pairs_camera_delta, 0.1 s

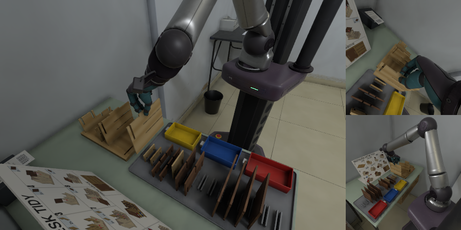R -91 -12 534, 7 73 68, -87 -29 40, 0, tips 16 40 124, 21 56 125, 4 55 124, -10 40 66, -21 39 60. Base. Camera 558, -5 -75 -66

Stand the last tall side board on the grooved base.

position x=-51 y=-10 z=+38 rotation rx=+0.5 ry=-0.3 rz=-0.2 grip=-1 thumb thumb_x=+1 thumb_y=+11 thumb_z=-4 index index_x=-1 index_y=-6 index_z=-2 middle middle_x=-1 middle_y=-5 middle_z=-3 ring ring_x=+0 ring_y=+0 ring_z=+0 little little_x=-1 little_y=+0 little_z=+0
